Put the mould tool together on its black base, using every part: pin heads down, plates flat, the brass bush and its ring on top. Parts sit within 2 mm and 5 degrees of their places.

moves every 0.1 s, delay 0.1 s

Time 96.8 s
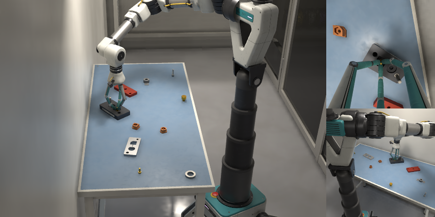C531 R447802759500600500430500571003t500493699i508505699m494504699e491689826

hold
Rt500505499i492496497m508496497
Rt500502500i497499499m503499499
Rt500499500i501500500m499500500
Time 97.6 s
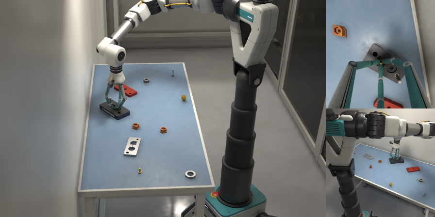C531 R447802759500600500430500572009t500490699i510506699m491505700e491689826

Rt500493500i505503500m493504500
Rt500494500m495503500
hold
hold
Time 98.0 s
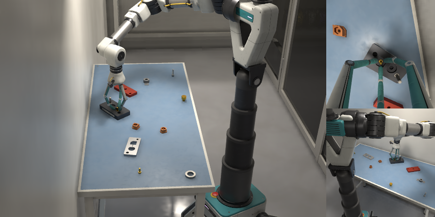C531 R447802759500600500430500571022t500482699i515509699m486509699e491689826

R501497500m498501500
R501495500
R502486499
R503477496500500502500
R507469485499500507500
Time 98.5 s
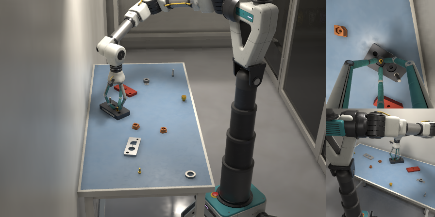C531 R447797758498600500430499572023t500482699i515509699m484510699e492688827

R512466471498500511500m501499500
R518470456496500516500
R521475445494500519500
R524483439491500520500
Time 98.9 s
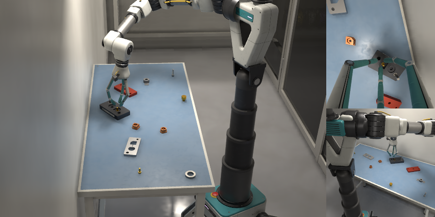C531 R451789746483599496431491572023t500482699i515509699m485509699e491685827

R524487437489499520500e491504483
R524491436487499518500
R523493436487499516500
R523495436488499511500
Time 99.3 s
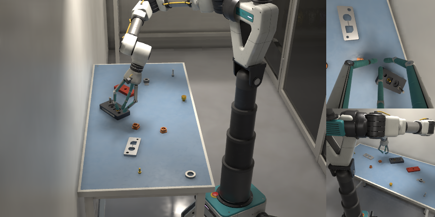C531 R457785724463591483433486573022t500482699i515509699m485509699e488688820

R522496436489498506500
R521497435491498501500
R519498435492498498500
R519499435494498497500e489513454
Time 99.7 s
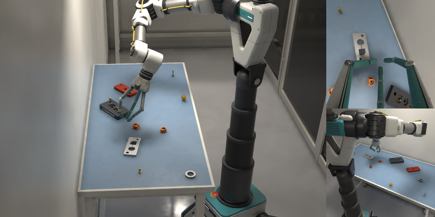C531 R463784702460587472432492573022t500482699i515509699m485509699e484694806

R520501435495498495500e490511451
R519501434499498492500
R518502434503499488500
R516503433508499485500
